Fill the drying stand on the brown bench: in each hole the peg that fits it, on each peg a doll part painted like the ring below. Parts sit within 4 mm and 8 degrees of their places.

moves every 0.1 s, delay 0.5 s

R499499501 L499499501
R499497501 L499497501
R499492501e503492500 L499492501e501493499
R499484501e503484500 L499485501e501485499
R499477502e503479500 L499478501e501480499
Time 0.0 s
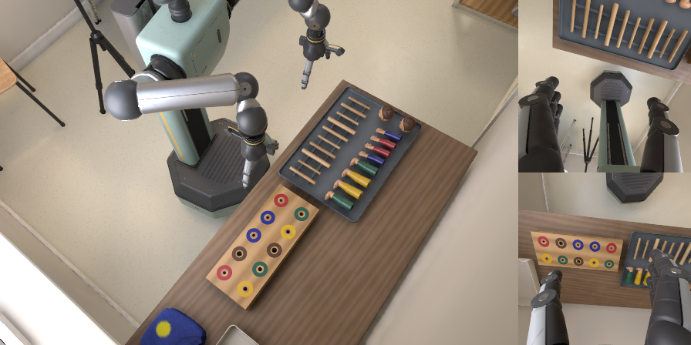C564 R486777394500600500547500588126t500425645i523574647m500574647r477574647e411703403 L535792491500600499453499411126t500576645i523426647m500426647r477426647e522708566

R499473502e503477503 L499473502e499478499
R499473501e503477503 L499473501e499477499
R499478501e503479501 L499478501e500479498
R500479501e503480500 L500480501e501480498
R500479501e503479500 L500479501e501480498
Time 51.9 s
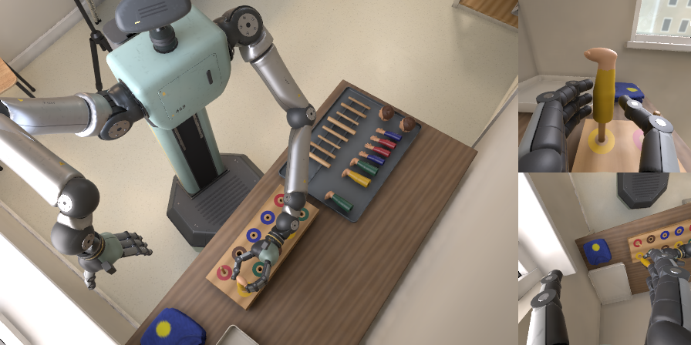C564 R402747314500600500578500563126t500425645i523574647m500574647r477574647e353671373 L472829319439500421421502561042t500532645i523472647m500472647r477472646e521801450

L519497525501505491500
L526495531502507487500e536477517
L532496537502509486500e540470520
L535497540502510485500t500497500i500504500m500504500r500503500
L537497542502510484500t500496500i500506500m500505500r500505500
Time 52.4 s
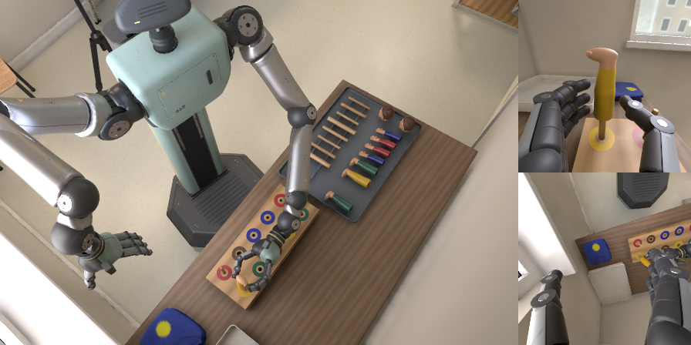C564 R402748314500600500578500563126t500425645i523574647m500574647r477574647e353671373 L474829323437502422422504563044t500532645i523470647m500470647r477470647e525800453

L537497542502510484500t500495500m500505500
L537498541502510484500t500496500i500504500m500504500r500505500
L538498541502511484500t500499500i500501500m500501500r500501500
L536499540502511485500t500494499i500504499m500503499r500503499e520463512
L536500539503510485500t500498500i500501500m500501500r500501500
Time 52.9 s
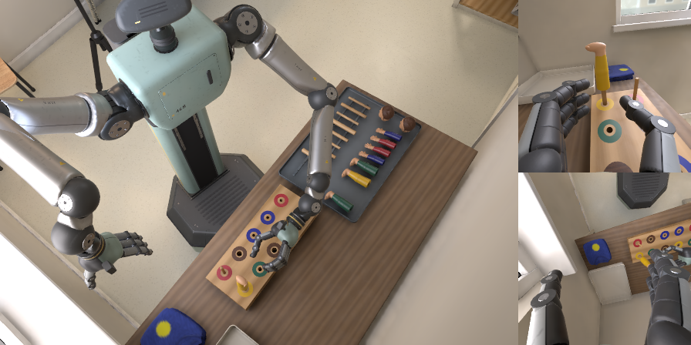C564 R402747314500600500578500563126t500425645i523574647m500574647r477574647e353671373 L490828339430520431434520573043t500531645i523471647m500471647r477471647e545786465

L538501540503510484500t500496500i500503500m500502500r500502500
L536502539502510484500t500500501i500499500m500500501r500500501
L537502540502510483500
L536502540503510484500
L536503539503510484500
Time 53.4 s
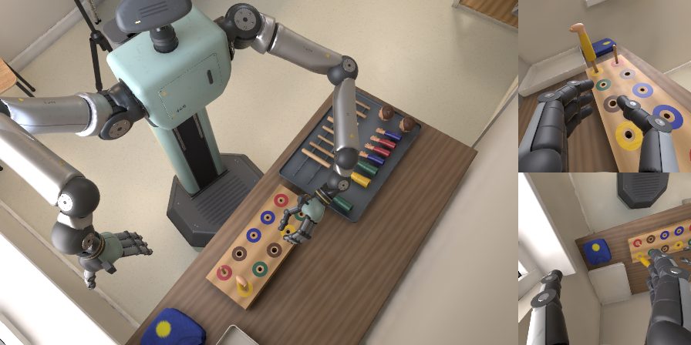C564 R402747314500600500578500563126t500425645i523574647m500574647r477574647e353671373 L513828363429545446459535584032t500525644i523477646m500476646r477476646e557767475

L537504539502510484500e506474507
L536505538502510484500
L536505539502510484500
L535506539503510484500
L536506539503510484500
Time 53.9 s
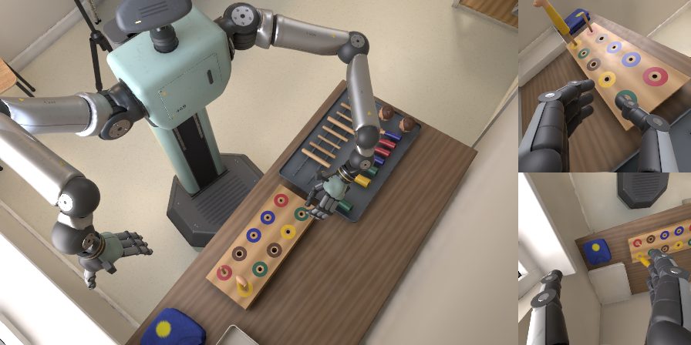C564 R402747315500600500578500563126t500425645i523574647m500574647r477574647e353671373 L534830383438567460486541590032t500525645i523476646m500476647r477476647e562753483

L535506538503509484500
L535507538502509484500
L534508538502510484500e500488513
L534509538502509484500
L535510538503509483500
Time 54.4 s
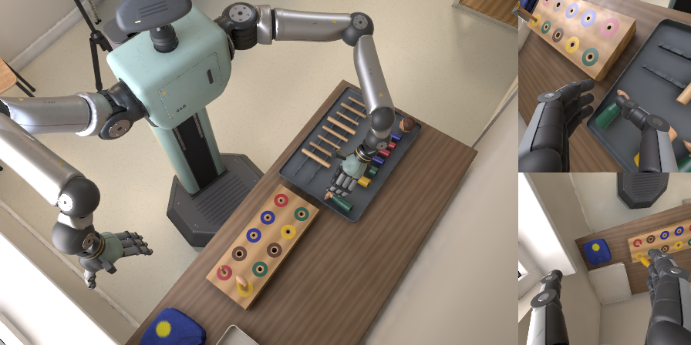C564 R402747315500600500578500563126t500425645i523574647m500574647r477574647e352671373 L555834404454584472514538591032t500525645i523476646m500476647r477476647e564743490

L534511538503509484500
L533512537502509484500
L532513536502509484500
L528512532502508486500
L521510524502507489500
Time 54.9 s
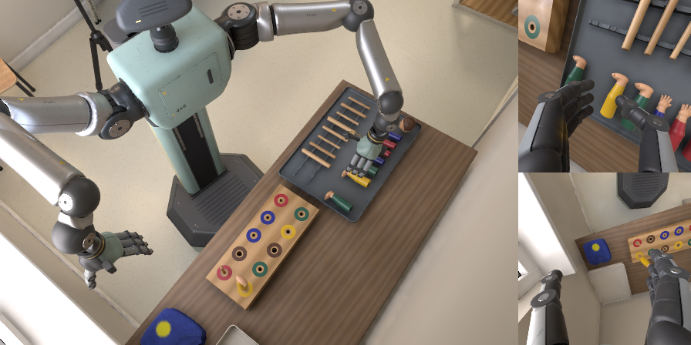C564 R402747315500600500578500563126t500425645i523574647m500574647r477574647e352671373 L574838422475595480538529588032t500525645i523476646m500476647r477476647e563738500

Re502500500 L514508518501505492500e498499507
L508505511500503494500
L505502505
L501501503
L500500501
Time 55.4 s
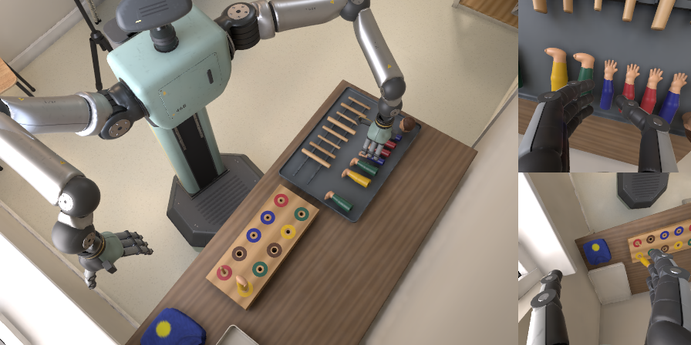C564 R403747315500600500578500563126t500425645i523574647m500574647r477574647e353671373 L592845441499599485557513581032t500525645i523476646m500476647r477476647e562739510

hold
hold
hold
hold
hold
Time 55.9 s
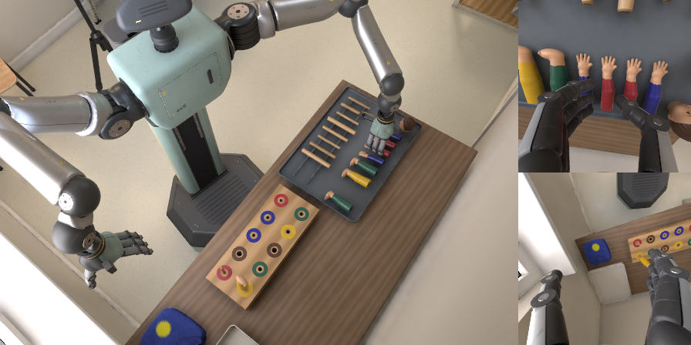C564 R403747315500600500578500563126t500425645i523574647m500574647r477574647e353671373 L596848445505599486561508578032t500525645i523476646m500476647r477476647e561739512

L498499499
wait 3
L502503499501499499500
L505506497501499497500
L505508497
L503509499500499498500
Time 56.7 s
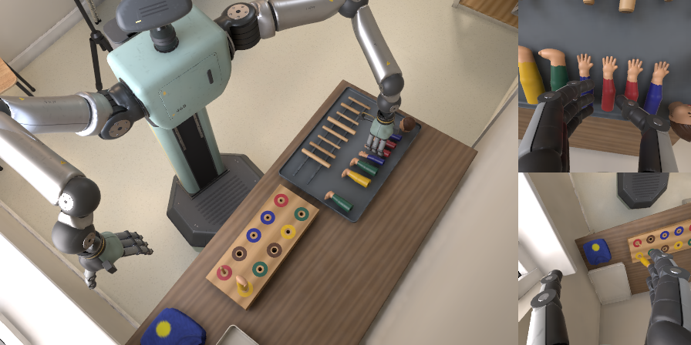C564 R403747315500600500578500563126t500425645i523574647m500574647r477574647e353671373 L596848444505599486561508579032t500525645i523476646m500476647r477476647e562739512

L501511500
L500513500
L500511500
L499506501
L499502501
hold
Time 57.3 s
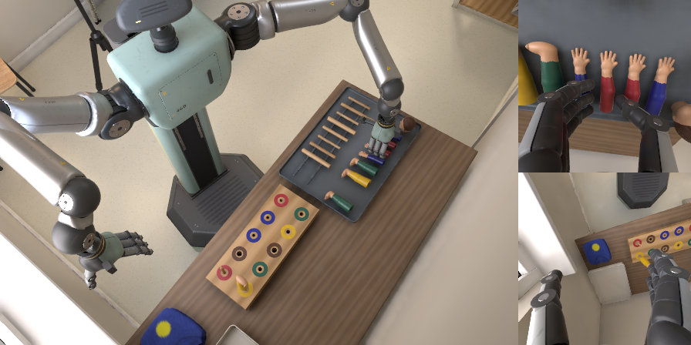C564 R403747315500600500578500563126t500425645i523574647m500574647r477574647e353671373 L598853443509599487560505580032t500525645i523476646m500476647r477476647e562741508

hold
Lt500498500i500501501m500503500r500503500
Lt500494500i500504501m500506500r500506500
hold
Lt500494500i500505500m500506500r500506500
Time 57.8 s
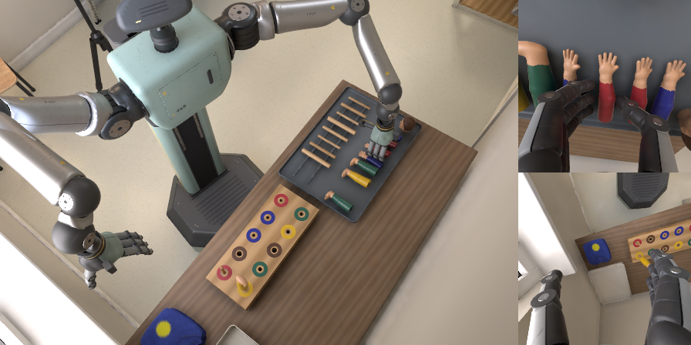C564 R402747315500600500578500563126t500425645i523574647m500574647r477574647e353671373 L599856443509599487560505580032t500525645i523476646m500476647r477476647e562742507

Lt500494500i500506500m500506500r500506500
Lt500500499i500506499m500501499r500506499
Lt500500499i500506499m500501499r500501499
Lt500493498i500503499m500505498r500503499
Lt500486496i500504499m500507498r500505498
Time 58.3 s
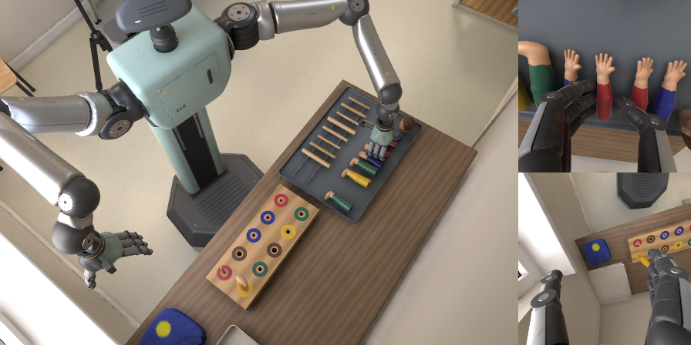C564 R402747315500600500578500563126t500425645i523574647m500574647r477574647e353671373 L598856443509599486560506580022t500521645i523478647m500481647r477482647e562742507

Lt500482493i500506498m500509497r500508497
L499500502t500484494
L499497501i500507498
L499493501m500510497
L499487501
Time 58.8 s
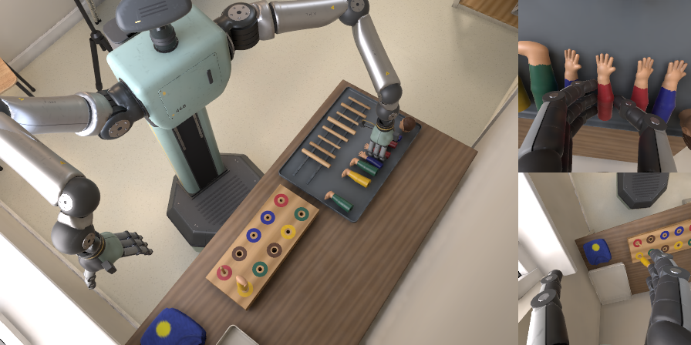C564 R402747315500600500578500563126t500425645i523574647m500574647r477574647e353671373 L598856443509599486560506580020t500520645i523481647m500482647r477483647e562742507

L499485501
L499489500
L499495500
hold
hold
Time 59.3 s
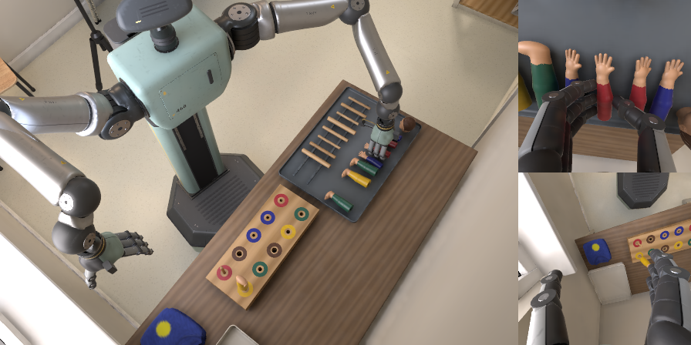C564 R403747315500600500578500563126t500425645i523574647m500574647r477574647e353671373 L598853443509599486560505580019t500519645i523481647m500482647r477484647e562741508

L491492493500498504500
L480485485499495509500
L470482476498492512500
L463482471498491514500e504494484
L461483470498491515500
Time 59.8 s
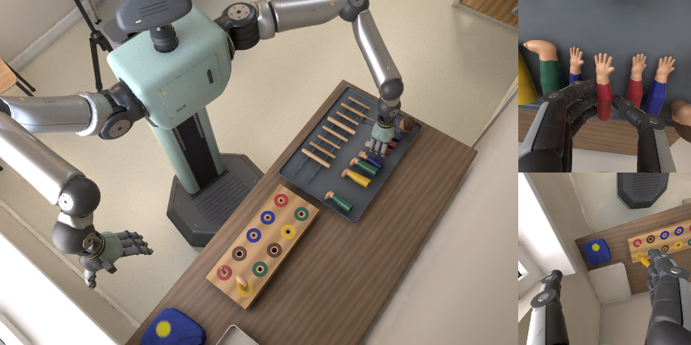C564 R403747315500600500578500563126t500425645i523574647m500574647r477574647e353671373 L598851443508599487560506580019t500519645i523481647m500482647r477484647e562741509

L460484468498491515500
L460486469498491515500
L460488469498491515500
L459489469498491515500
L459489469497491514500e501503488
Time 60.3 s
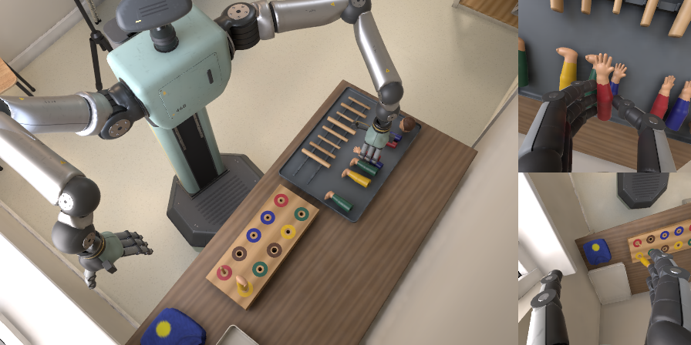C564 R402747315500600500578500563126t500425645i523574647m500574647r477574647e353671373 L582843430489598484546520587019t500519645i523481647m500482647r477484647e563738503

L458489469497491514500
L459489469497491515500
L458490469497491515500
L458491469497491515500
L459491470497491515500
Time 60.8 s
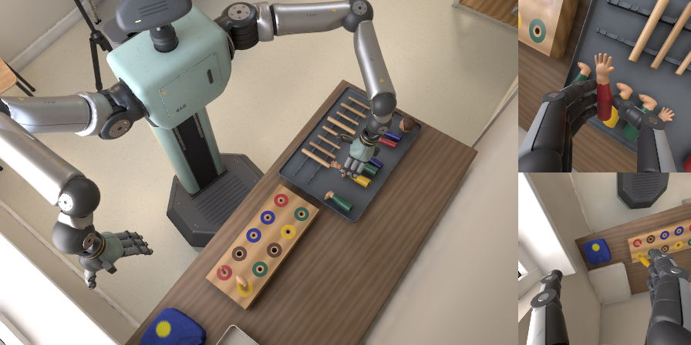C564 R403747315500600500578500563126t500425645i523574647m500574647r477574647e353671373 L559836413466591477523532592019t500519645i523481647m500482647r477484647e564740496

L458491469497491515500e499514489
L458491469497491514500e499514488
L457491469497491515500e498517488
L458493470497491515500
L457492469497491515500
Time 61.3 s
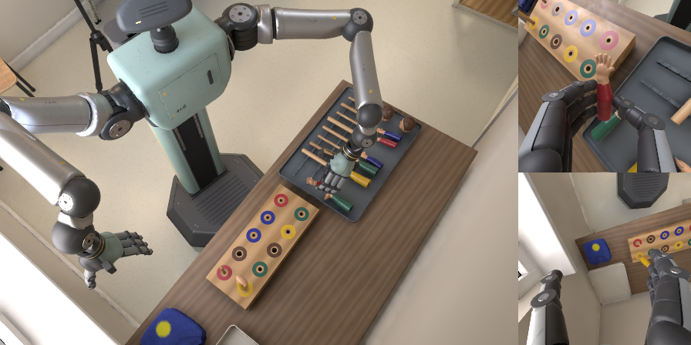C564 R402747315500600500578500563126t500425645i523574647m500574647r477574647e353671373 L535831396447578466497538592019t500519645i523481647m500482647r477484647e564747491

L458493469497491514500
L457493469497491515500
L458493469497490515500e491526484
L457493468497490514500e489527482
L457494468497490514500e487529481
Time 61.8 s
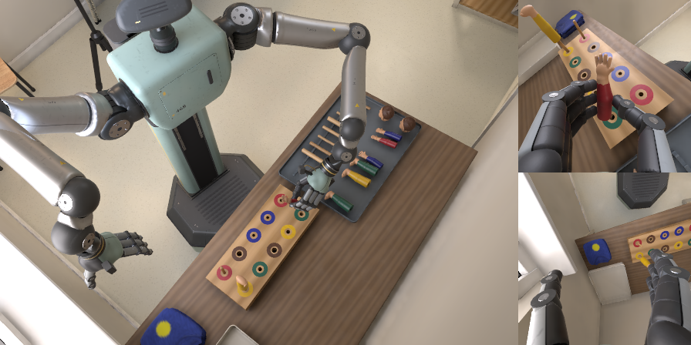C564 R402747315500600500578500563126t500425645i523574647m500574647r477574647e353671373 L509826377434558453469536588019t500519645i523481647m500482647r477484647e562756485

L459496469497491514500
L459496467497491515500
L459496467497490514500
L459498466497490514500e473534475
L461499466497490514500e469532474
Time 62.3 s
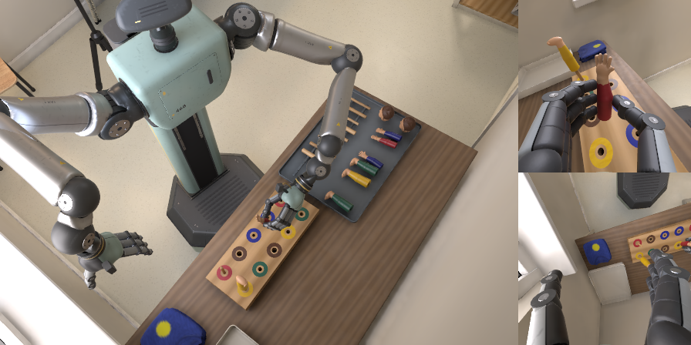C564 R402747314500600500578500563126t500425645i523574647m500574647r477574647e353671373 L485823360430537439445527579019t500519645i523481647m500482647r477484647e556771476

L466501468498491513500
L473502473498492512500
L480503480498494509500
L488503487499496505500
L494501494499497503500
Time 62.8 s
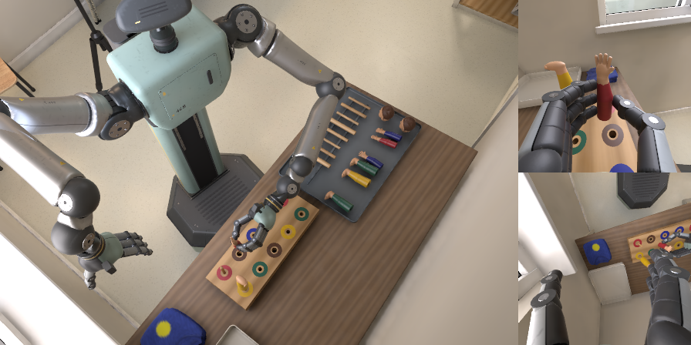C564 R402747314500600500578500563126t500425645i523574647m500574647r477574647e353671373 L464821343433518428429514569019t500519645i523481647m500482647r477484647e542789464

L497500498
L499500500
hold
hold
hold
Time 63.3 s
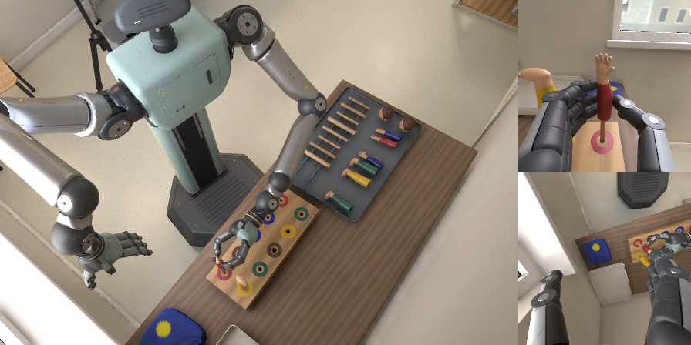C564 R402747314500600500578500563126t500425645i523574647m500574647r477574647e353671373 L454823333439507421421503561019t500519645i523481647m500482647r477484647e530799458

hold
hold
L501499502
hold
L501499502i500508497m500509497
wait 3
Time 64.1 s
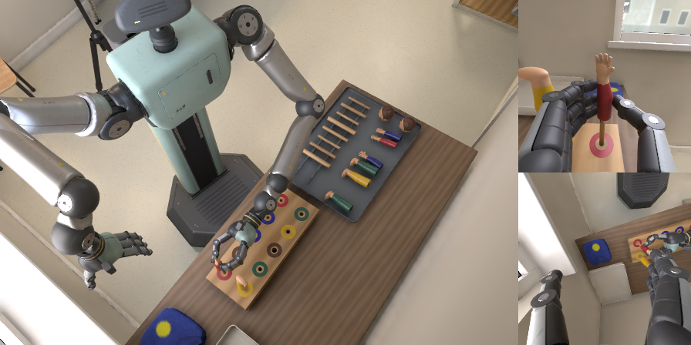C564 R402747314500600500578500563126t500425645i523574647m500574647r477574647e353671373 L454823333439507421421503561019t500519645i523481647m500482647r477484647e529799458

L500501501
L501504501
L501505501
L500505501
L499503501
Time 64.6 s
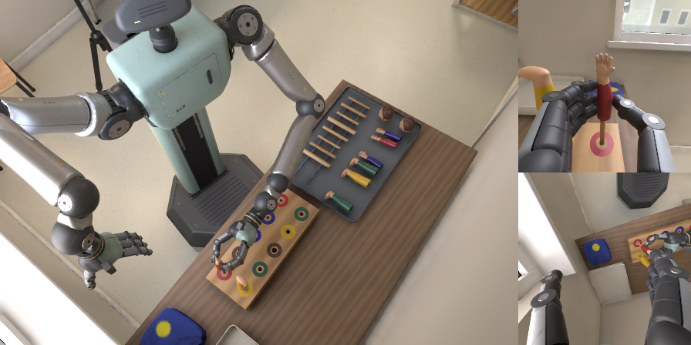C564 R402747314500600500578500563126t500425645i523574647m500574647r477574647e353671373 L455823333439507421421503561019t500519645i523481646m500482647r477484647e530799458

L500502501
hold
L501501502
L500501502
L500501502
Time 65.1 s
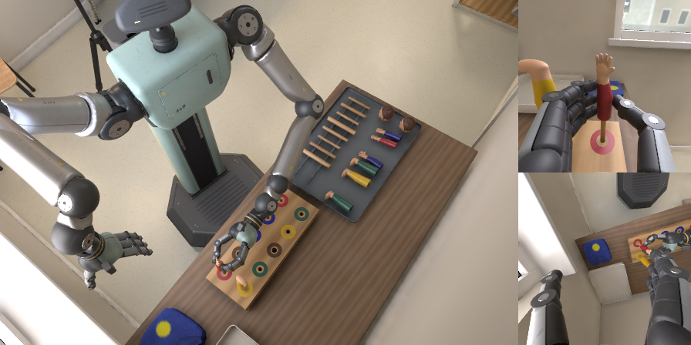C564 R402747314500600500578500563126t500425645i523574647m500574647r477574647e353671373 L455826333439507421421503561019t500519645i523481646m500482647r477484647e528800458

L500502501
L500504501
L500504502
L500504502
L500505502e500499497
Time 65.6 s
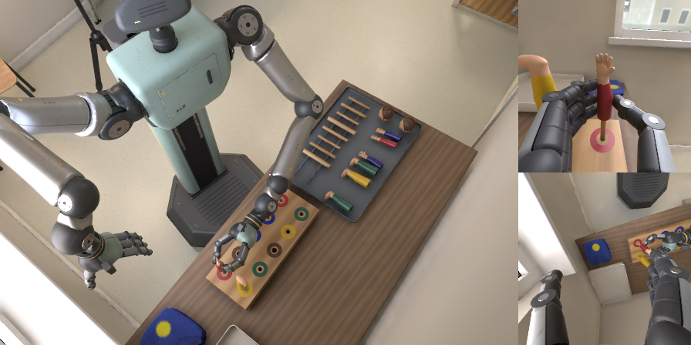C564 R402747314500600500578500563126t500425645i523574647m500574647r477574647e353671373 L455827333439507421421503561019t500519645i523481646m500482647r477484647e528800458

L499505501
L500505501
L499505502
L499504502
L500504501
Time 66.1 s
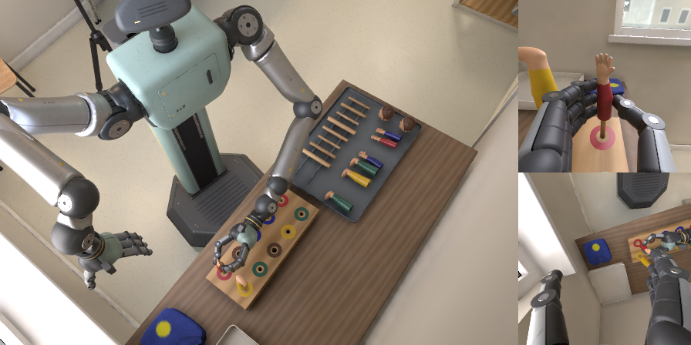C564 R402747314500600500578500563126t500425645i523574647m500574647r477574647e353671373 L455829333439507421421503561019t500519645i523481646m500482647r477484647e528801458

L500503501
hold
L500501502
L500499501
hold
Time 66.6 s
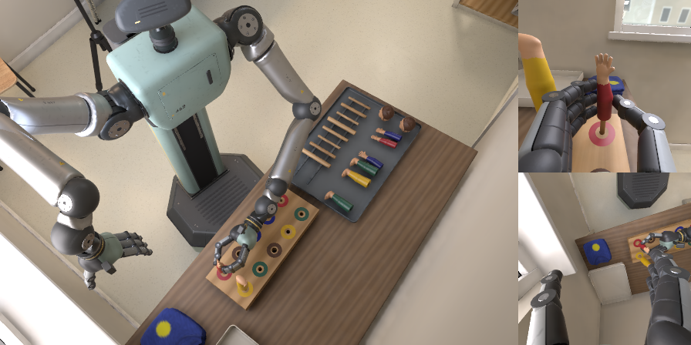C564 R402747314500600500578500563126t500425645i523574647m500574647r477574647e353671373 L455832333439506421421504561019t500519645i523481646m500482647r477484647e526802457

hold
hold
hold
hold
Lt500491497i500504499m500505499r500505498
Lt500498500i500501500m500501500r500501500
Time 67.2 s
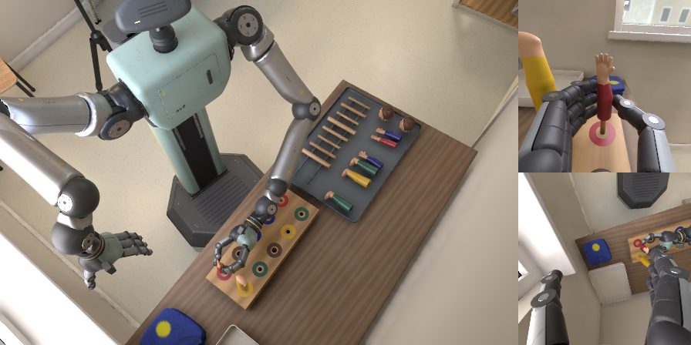C564 R402747314500600500578500563126t500425645i523574647m500574647r477574647e353671373 L454832333439507421421504561019t500519645i523481646m500482647r477484647e526802457

Lt500501500i500499500m500499500r500499500
L500499502
Lt500501500i500499500m500499500r500499500
Li500499500m500499500r500499500
Lt500504500i500496500m500496500r500496500
Lt500506499i500494500m500494500r500493500
Li500495500
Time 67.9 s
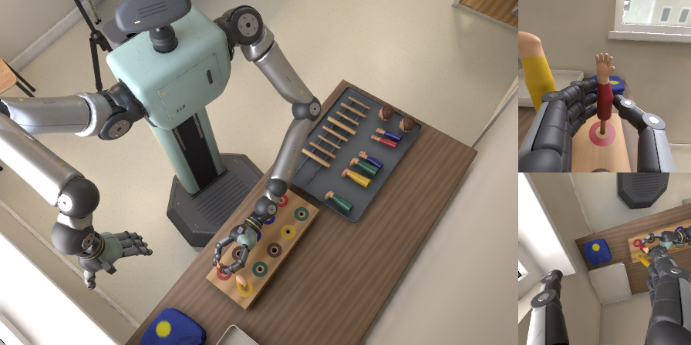C564 R402747314500600500578500563126t500425645i523574647m500574647r477574647e353671373 L454832333439507421421503561023t500521645i523480647m500481647r477482647e526802457

Li500498500
Lt500501500
Li500501500m500500499
L501499503t500501500i500499500m500499499r500499499
L504498507500501499500i500499500
L509498513500503496500r500499500
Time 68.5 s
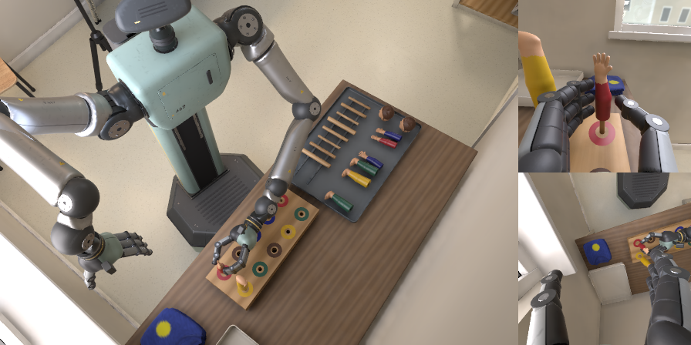C564 R402747314500600500578500563126t500425645i523574647m500574647r477574647e353671373 L454832333439507421421503561033t500526645i523474647m500475647r477476647e526802457

L515497520501506492500
L519495526502508489500
L523495532502510486500
L524495536502511485500t500498500i500503500m500502500r500503500e534466514
L525495537502512485500t500495500i500505500m500504500r500506500e532463514
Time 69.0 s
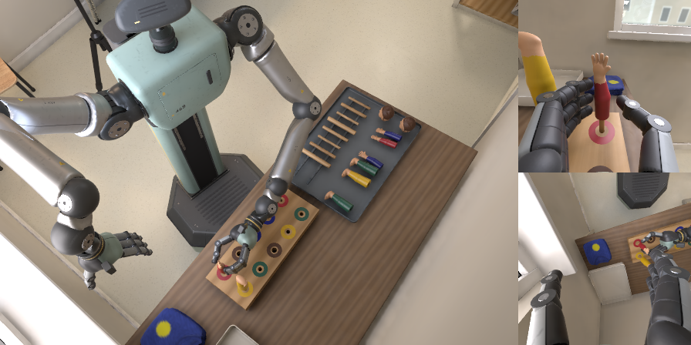C564 R402747314500600500578500563126t500425645i523574647m500574647r477574647e353671373 L456832335438508422422506563036t500527645i523474647m500474646r477474646e529800459

L525496536502512485500i500505500e527465514
L525497536502511485500t500496500i500504500m500504500e523466514
L525497537502512485500t500497499m500501500r500502499
L525498538503512485500t500500501i500501500r500501500
L525499537503511485500t500499500
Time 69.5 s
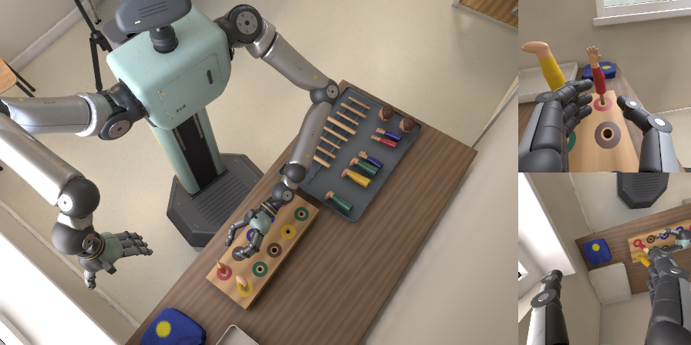C564 R402747314500600500578500563126t500425645i523574647m500574647r477574647e353671373 L468830350430525433436520574035t500527645i523475647m500475646r477475647e547785467

L525499537502512485500t500495499i500503499m500502500r500503500
L524501537503512485500t500499500i500501500m500501500r500499500
L525502537503512484500i500499500r500499500e509471510
L524502537503512484500i500499500e507473510
L524502537502512485500i500499500e506475510
